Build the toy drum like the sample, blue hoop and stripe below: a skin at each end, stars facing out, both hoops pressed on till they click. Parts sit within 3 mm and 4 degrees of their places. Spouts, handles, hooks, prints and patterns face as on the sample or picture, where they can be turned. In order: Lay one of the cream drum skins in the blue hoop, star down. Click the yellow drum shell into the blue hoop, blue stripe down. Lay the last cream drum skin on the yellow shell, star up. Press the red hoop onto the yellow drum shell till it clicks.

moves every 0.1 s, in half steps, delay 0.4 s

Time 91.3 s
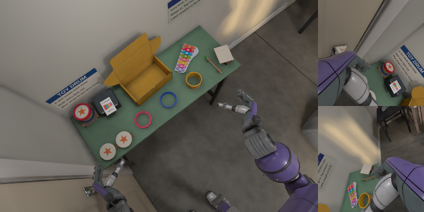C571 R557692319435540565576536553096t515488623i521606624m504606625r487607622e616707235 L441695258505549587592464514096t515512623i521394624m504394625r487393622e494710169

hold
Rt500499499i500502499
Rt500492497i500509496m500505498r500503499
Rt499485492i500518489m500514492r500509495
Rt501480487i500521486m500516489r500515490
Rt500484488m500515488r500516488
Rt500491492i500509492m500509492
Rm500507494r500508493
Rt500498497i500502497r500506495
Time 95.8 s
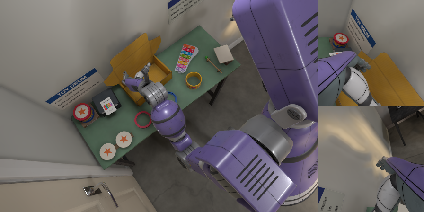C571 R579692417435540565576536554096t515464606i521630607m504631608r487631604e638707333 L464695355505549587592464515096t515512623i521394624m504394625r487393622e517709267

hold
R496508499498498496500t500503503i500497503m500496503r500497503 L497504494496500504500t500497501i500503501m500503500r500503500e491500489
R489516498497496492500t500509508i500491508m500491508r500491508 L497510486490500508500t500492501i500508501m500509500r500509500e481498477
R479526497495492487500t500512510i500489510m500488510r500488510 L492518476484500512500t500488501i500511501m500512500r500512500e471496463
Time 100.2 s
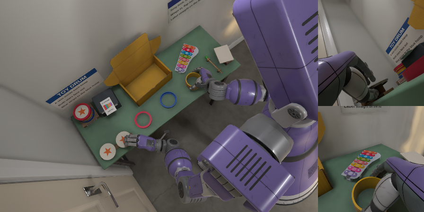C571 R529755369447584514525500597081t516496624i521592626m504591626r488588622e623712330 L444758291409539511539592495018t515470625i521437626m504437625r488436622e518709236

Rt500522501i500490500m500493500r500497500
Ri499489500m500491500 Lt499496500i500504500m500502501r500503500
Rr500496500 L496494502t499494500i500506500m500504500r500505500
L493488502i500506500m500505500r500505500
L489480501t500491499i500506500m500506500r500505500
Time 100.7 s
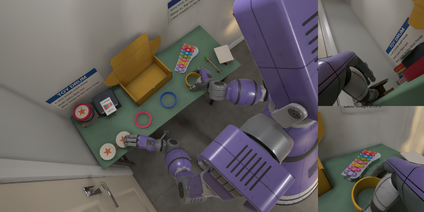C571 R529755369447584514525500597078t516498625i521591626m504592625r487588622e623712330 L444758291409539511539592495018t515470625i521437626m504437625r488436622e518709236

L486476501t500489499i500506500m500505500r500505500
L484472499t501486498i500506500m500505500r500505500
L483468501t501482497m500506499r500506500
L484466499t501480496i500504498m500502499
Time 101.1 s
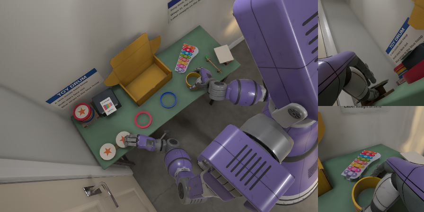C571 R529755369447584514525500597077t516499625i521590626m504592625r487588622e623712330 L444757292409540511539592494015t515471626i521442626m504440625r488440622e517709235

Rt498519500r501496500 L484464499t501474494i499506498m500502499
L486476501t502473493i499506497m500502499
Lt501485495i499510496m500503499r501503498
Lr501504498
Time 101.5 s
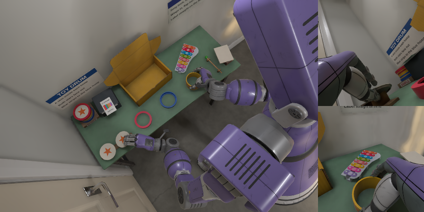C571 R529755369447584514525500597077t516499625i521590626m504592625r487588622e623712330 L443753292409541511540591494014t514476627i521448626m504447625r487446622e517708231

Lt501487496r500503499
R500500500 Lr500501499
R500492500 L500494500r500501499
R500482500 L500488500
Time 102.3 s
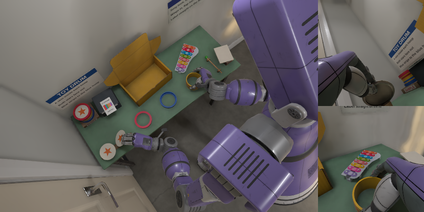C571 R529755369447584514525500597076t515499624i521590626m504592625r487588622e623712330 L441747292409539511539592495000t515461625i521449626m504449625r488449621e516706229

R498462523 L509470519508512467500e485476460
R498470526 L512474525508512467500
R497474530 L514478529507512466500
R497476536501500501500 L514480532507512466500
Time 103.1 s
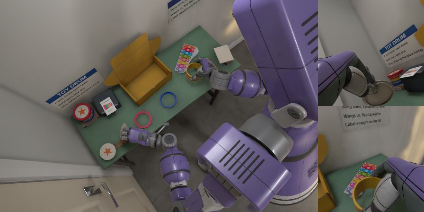C571 R528738376446583514525500597076t515499624i521590626m504592625r487588622e622711335 L445737298429566524567574496000t515461625i521449626m504449625r488449621e512700216

R500486541e494492527 L525496541500504462500e476502527
R500486541e494492524 L527498541498502463500t500487496i499511496r500501500e477506534
R500486541e494492524 L532500542497502462500
R500488541e495492523 L533504541494504462500
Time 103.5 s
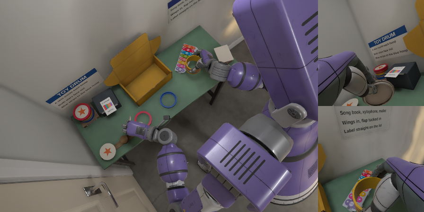C571 R528734385446583514525499597076t515499624i521590626m504592625r487588622e621710341 L450735307451581532584554493000t515461625i521449626m504449625r488449621e508698216

R502488540503502500500e495492523 L534506542491504462500
R500486538 L537506542490504464500
R502488540500500500500 L542506543490502464500
R502488542 L543508545490500464500
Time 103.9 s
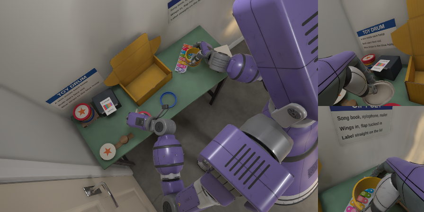C571 R528731394446583514525499597076t515499624i521590626m504592625r487588622e620708346 L456735316476592531595528491000t514462625i521450626m504449625r487449622e504699223

R502488542 L545510546487500464500
R502488542 L545512546486500465500
R502488542501500499500 L549516547483498465500
R503488544 L553522551480496468500
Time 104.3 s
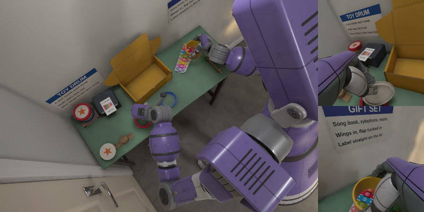C571 R528729402446583515525498597076t515499624i521590626m504592625r487588622e619707351 L466736325503597525599500487000t514462625i521450625m504449625r487449622e501702235

R505488542 L555528553479496473500
R503488541 L553530549479496475500e512494582
R501490531 L544524538482496481500e507490563
R501494520 L528516523487498491500e500490541
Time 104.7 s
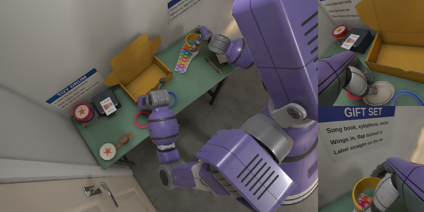C571 R528726412447583516525498597076t515499624i521590626m504592625r487588622e618704356 L477739334528595515596473490000t514462625i521450625m504449625r487449622e501704252

R502496510 L515510511e498494520
L504502504499500499500
hold
hold
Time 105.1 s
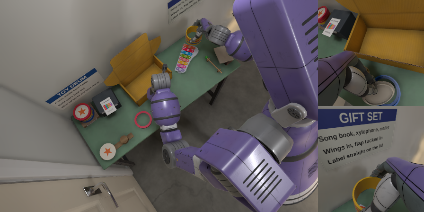C571 R529724420447583516525498597076t515499624i521590626m504592625r487588622e617702360 L489745344545589502589455498000t514462625i521450625m504449625r487449622e504703269

R500500500500498500500 L496508499500500494500
L494516500498500490500e487492502
L497520500e485490502
L497520500499500499500e489494498
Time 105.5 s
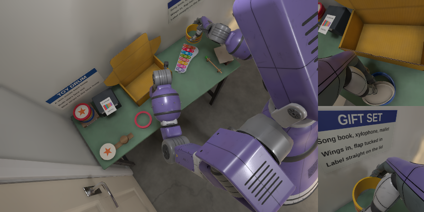C571 R529723421447583516525498597076t515499624i521590626m504592625r487588622e617702361 L491746346547588499588453500000t514462625i521450625m504449625r487449622e504703272

L501514499
L503508500
hold
L500502500
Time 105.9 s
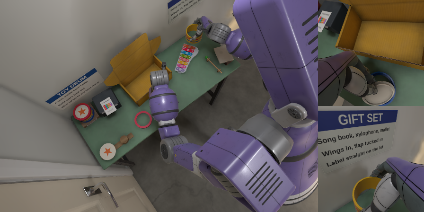C571 R529723421447583515524498597076t515499624i521590626m504592625r487588622e617701361 L490749346551586498586449500000t514462625i521450625m504449625r487449622e502701272

hold
hold
L496508499t501490497i499508497
L490514499t500497499i500503499m500501500r500501500
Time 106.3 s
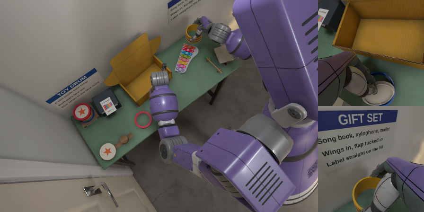C571 R529723421447583515524498597076t515499624i521590626m504592625r487588622e617701361 L491751346551586498586449500000t514462625i521450625m504449625r487449622e502701272

L490516499501498501500t500501500i500499500m500499500r500499500
L493514499502496507500m500498500r500498500
L499512499503496514500t500501500i500498500m500497500r500497500
L503510500504498520500t500501499i500494501m500497500r500497500
L506508500501500523500t501503499i500494500m500494500r500495500
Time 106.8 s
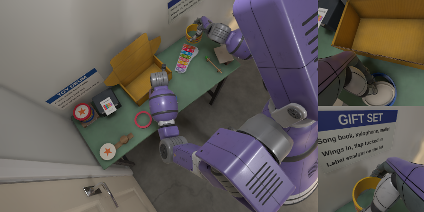C571 R529723421447583515524498597076t515499624i521590626m504592625r487588622e617701361 L490752345551586498586449500000t514463626i521450625m504449625r487449622e501701272

L507506501500500524500t501507498i500484498m500489500r500492499
L506506503500500524500t502512498i500481498m500485501r500487500
L506506500500500524500t501509499i500485499r500488500
L506506500500500524500t500504500i500494501
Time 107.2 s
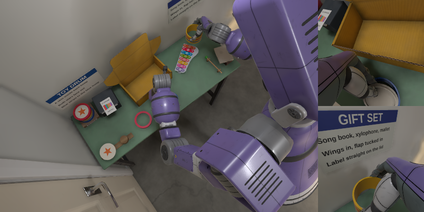C571 R529723421447583515524498597076t515499624i521590626m504592625r487588622e617701361 L489755345543590501590457501005t513467626i521449626m504446625r487445622e503703270

L507506501500500524500
L508506500500500524500
L506506500500500521500
L500504500
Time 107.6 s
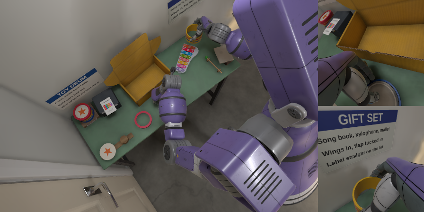C571 R529723421447583515524498597076t515499624i521590626m504592625r487588622e617701361 L489757346526597500597474501031t515477624i521430624m504431625r487432622e505704270

L494504500
L490502499
L489496501
L489486501
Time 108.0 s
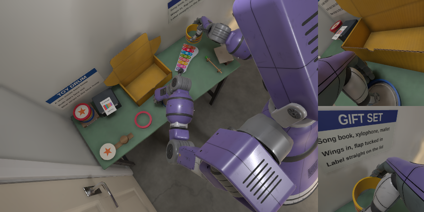C571 R529723421447583515524498597076t515499624i521590626m504592625r487588622e617701361 L490758346509600500600491501033t515477624i521429625m504430626r487429622e508705270

L490478499
L493484499
hold
hold
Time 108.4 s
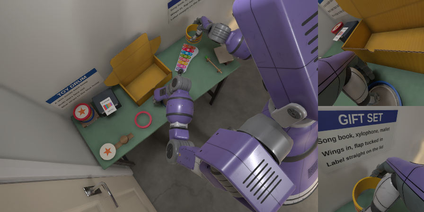C571 R529723421447583515524498597076t515499624i521590626m504592625r487588622e617701361 L488758346508600500600492501033t515477624i521429625m504430626r487429622e507705270

R497502489500498500500 L500492500t500497500i500503500m500504500r500503500e492496500
R493504475500494500500 L500478500501500501500t500495500i500505500m500506500r500505500
R488506457500490500500e510504492 L497462494503500506500i500505500m500506500r500505500
R483506441500486500500e512504490 L492450488506502511500t500496500i500505500r500504500
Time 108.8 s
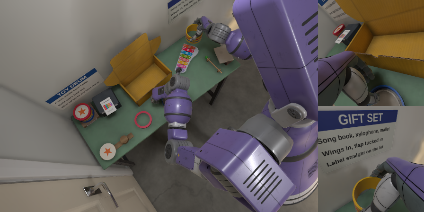C571 R529723421447583515524498597076t515499624i521590626m504592625r487588622e617701361 L487755345508600500600492501033t515477624i521429625m504430626r487429622e506704270

R481508431499484501500 L485456472512504519500t500501500i500501500
R481510426499482501500 L474468457517504526500t500496499i500503499m500502499
R481510423499480501500 L466486442518504530500t500499500i500501500m500501500
R480510424499480501500 L460500431517506532500t500498500i500501500m500501500e479490405
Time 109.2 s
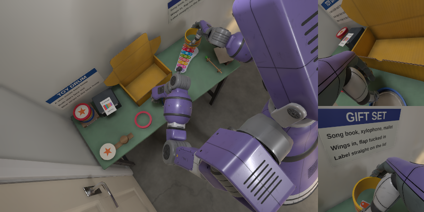C571 R527724415446583512519498598076t515499624i521590626m504592625r487588622e618702360 L486749345505600502600495501023t515473624i521434625m504436626r487434622e504704269

R479512422497480500500 L455510419514508535500t501495499i500503499m500501499e477482395
R477512422499480499500t499519501m501492499r500496500 L455514413511506535500t500499500i501500500m500499500e483476397
R477514422500480500500 L453516409510506536500i500499500e487470404
R475516423499480501500 L452518407509506538500i500498501e490464413
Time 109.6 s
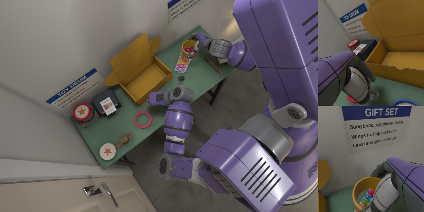C571 R523726398444583504505498600076t515499624i521590626m504592625r487588622e620704355 L479743335485598514599515498018t515471624i521437625m504437625r487436622e501704256

R474518425499480501500 L452520407507506536500e494464424
R474518428499480501500 L452518410504506537500e496468436
R471522431500480500500 L453518409502508537500e498470446
R472524436500482500500 L454516414502508537500e498474460
